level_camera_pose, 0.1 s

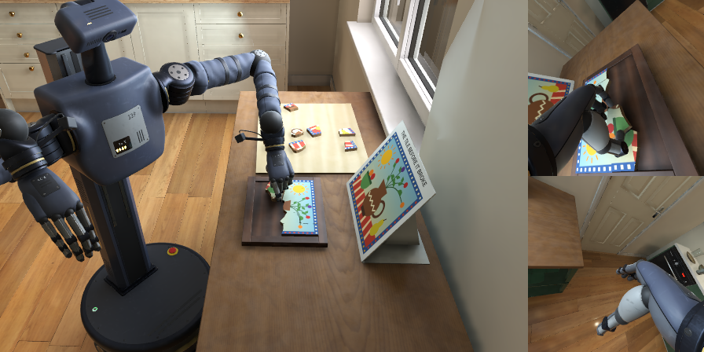R -363 578 580, 0 100 0, 77 0 -64, 96, tips 15 -12 123, 21 106 124, 4 106 125, -13 107 122, -28 104 102. L 27 860 1030, 2 100 0, -20 0 98, 32, tips 16 -15 109, 16 -79 109, 7 -45 62, -10 -42 56, -22 -41 51. Base. Camera 891, -1 61 79, 100 1 0
R409644395500600500577500436096t500500500i500500500m500500500r500500500l500500500 L507715507502600500480500598032t500500500i500500500m500500500r500500500l500500500 B500500500

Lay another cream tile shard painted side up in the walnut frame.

L507716508502600500480500598017t500493499i501507498l501500500
